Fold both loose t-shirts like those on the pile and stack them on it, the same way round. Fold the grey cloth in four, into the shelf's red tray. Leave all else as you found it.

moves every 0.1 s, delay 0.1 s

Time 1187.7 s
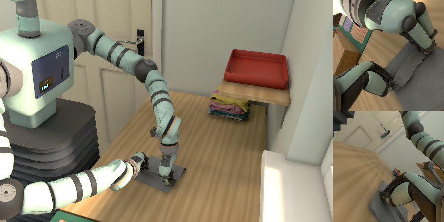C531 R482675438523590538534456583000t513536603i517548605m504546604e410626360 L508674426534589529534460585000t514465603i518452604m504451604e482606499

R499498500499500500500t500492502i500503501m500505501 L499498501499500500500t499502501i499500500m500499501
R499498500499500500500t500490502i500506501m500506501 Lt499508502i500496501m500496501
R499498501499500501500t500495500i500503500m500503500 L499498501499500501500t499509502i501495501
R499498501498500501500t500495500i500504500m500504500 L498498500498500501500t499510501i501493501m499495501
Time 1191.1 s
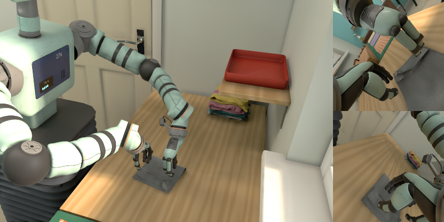C531 R483665433500600492548507587032t512517605i518562605m503562605e431598360 L510666429515599495541498591022t513478604i518443605m504443605e485612517

R512497506489501508500 L508500517498503504500t500500501i500501500m500502500e500501506
R512497506489501508500t500497500i500502500m500502500 L508501517497502504500t500501500m500501500e500501506
R511498505490501507500 L507501516497502504500t500501500
R507502504494501504500i500501500m500501500 L504504511
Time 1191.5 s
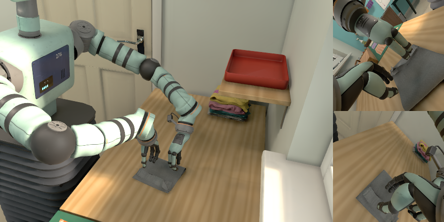C531 R489664435487596476547528584037t512515605i518564605m503565605e442592371 L513667436508599490545505589019t513477605i518445605m504444605e485613521

R503507502 L501508505
R502510500 L500509503
R502510500 L500508503
R502510501 L501508503
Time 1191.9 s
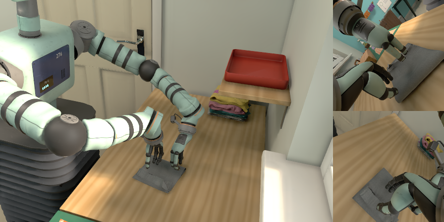C531 R491667436483594471547534582039t512513604i518565605m503565605e445594376 L515671439506599489546507588020t513477605i518445605m504444605e484615522

R501510502 L501509503
R501509501 L500509503
R502508500 L500508503
R501505500 L500504502
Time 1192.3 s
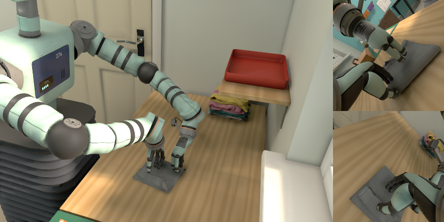C531 R492672436483594471547534582039t512513604i518565605m503566605e445597378 L515675440506599489546507588020t513477605i518445605m504444605e483617521

R499501501
hold
hold
hold
hold
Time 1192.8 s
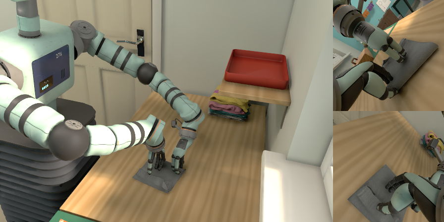C531 R493674436483594471547534582039t512513604i518565605m503566605e445598379 L516677441507599489546507588020t513477605i518445605m504444605e482618521

R499498499
R500498498 L498498499
hold
L499498500
hold
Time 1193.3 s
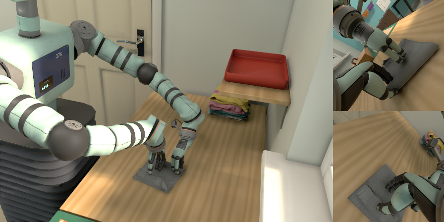C531 R493674436483594471547534582039t512513604i518565605m503566605e445598378 L516677441507599489546507588020t513477605i518445605m504444605e482618521

hold
R496498496
R493498491
R492499490
R493499490
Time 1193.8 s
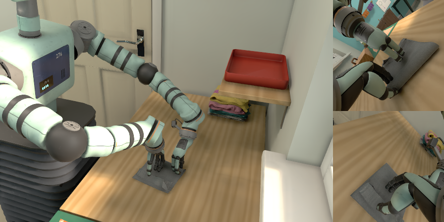C531 R492674434483594471547534582039t512513604i518565605m503566605e444598376 L516677441507599489546507588020t513477605i518445605m504444605e482618520

R493498490
R494498489
R494499490
R493499490
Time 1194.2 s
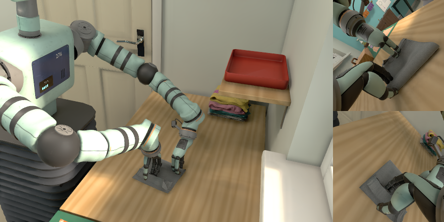C531 R489674429484594471547533582039t512513604i518565605m503566605e441597372 L516677441507599489546507588020t513477605i518445605m504444605e482618520

R493498490
R493498490
R493499490
R493499490
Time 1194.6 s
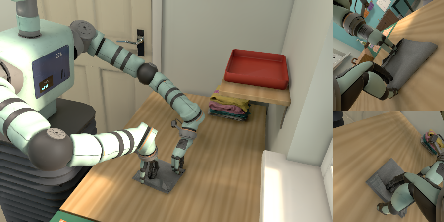C531 R487674424484594471547533582040t512513604i518565605m503566605e438597368 L516677441507599489546507588020t513477605i518445605m504444605e482618520

R493498490
R493498490
R493499490
R493498490
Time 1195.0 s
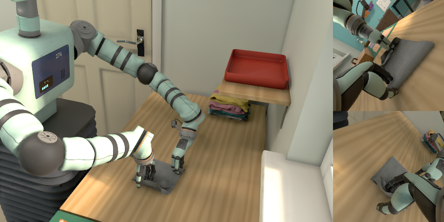C531 R484674420484594471547533582040t512513604i518565605m503565605e435596364 L516677440507599489546507588020t513477605i518445605m504444605e482618520

R493492491502500499500
R493487492504500497500
R493485492505500497500
R494485492505500497500e487492487
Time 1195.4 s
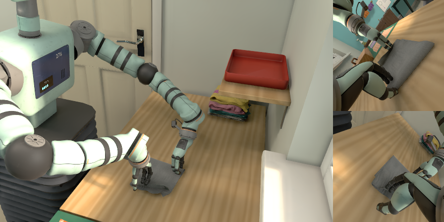C531 R481671415486595474547530583040t512513604i518565605m503565605e430595359 L516677440507599489546507588020t513477605i518445605m504444605e482618520

R496490495504500498500
hold
hold
hold
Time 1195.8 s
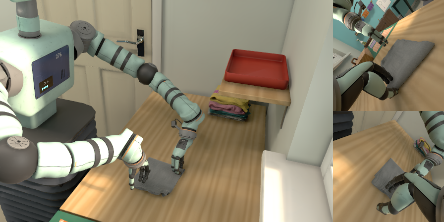C531 R480667413489597479548524584040t512513604i518565605m503565605e426592355 L516677440507599489546507588020t513477605i518445605m504444605e482618521

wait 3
R499499501
hold
hold
R494491498502504499500 L498493502500500501500t500502500i500498500m500499500
R490483495505507497500 L497487503501499501500t500503500i500497500m500497500
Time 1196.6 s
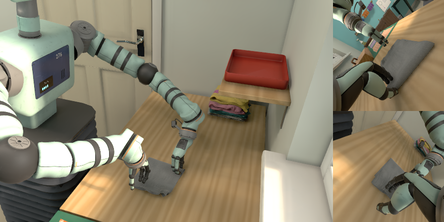C531 R480668413488597479548524584040t512513604i518565605m503565605e426593355 L516677440507599489546507588020t513477605i518445605m504444605e482618521

R489481494506509496500 L496485504501499501500
R490482494505510496500 L496487504t500502500i500498500
R490484493504511496500 L494491506500499501500
R489485493504512496500 L491495507501498501500t500501500i500499500m500499500
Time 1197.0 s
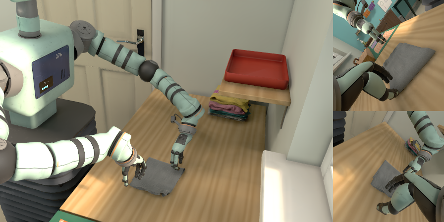C531 R476660411492599488560515579040t512513604i518565605m503565605e418589349 L515671442505599490545507589025t512480605i518442605m504441605e484616524

R489485492504513495500 L490498507501498501500
R489486492504513495500 L490498507501498501500t500501500i500499500
R489486492504513496500 L490497508501498501500
R489485492503513496500 L490497508501499502500t500501500i500499500m500499500
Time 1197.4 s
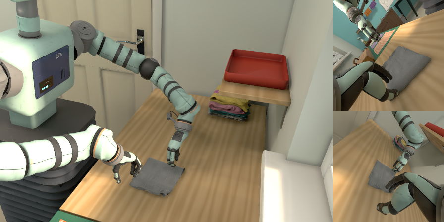C531 R472654407497600496575505566040t512513604i518565605m503565605e407585344 L511671445504600492542506591027t512480605i518441605m504441605e484616529

R488485492503513495500 L490498508501499502500
R489486492503513495500 L490498507501498501500t500501500i500499500
R489486492504514496500 L490497507501498501500
R489487493504513496500 L490497507
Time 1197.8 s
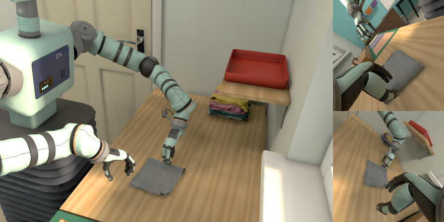C531 R467648403504600501587496549040t512513604i518565605m503565605e397583340 L506670448502600493540505592029t512481605i518440605m504440605e483616534

R493492496502507497500 L494498505500499501500
R498497499500502499500
L500499501500500500500
hold
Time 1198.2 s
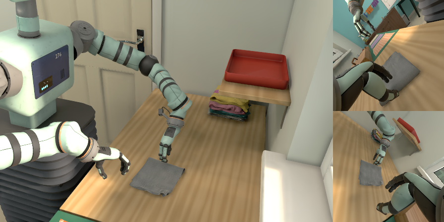C531 R465645401508600504592491538040t512513604i518565605m503565605e391581339 L504670449501600494538505592029t512481605i518439605m504440605e483616537

R499498501
hold
R501503504500496500500t501501500i500499500m500499500
R504511509500489499500
